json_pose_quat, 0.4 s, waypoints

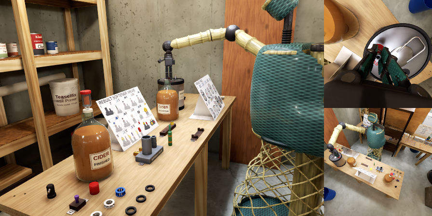R 910 -108 278, 0 0 -100, 66 -75 0, 13. Base. Camera -308 1374 564, 64 -72 -27, -76 -65 -4
{"arm": {"position": [0.910, -0.108, 0.278], "rotation": [0.000, -0.935, -0.354, 0.002], "gripper": 0.013}, "base": [0.000, 0.000, 0.000]}

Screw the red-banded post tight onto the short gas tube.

{"arm": {"position": [0.910, -0.108, 0.277], "rotation": [-0.002, -0.997, 0.074, 0.005], "gripper": 0.009}}
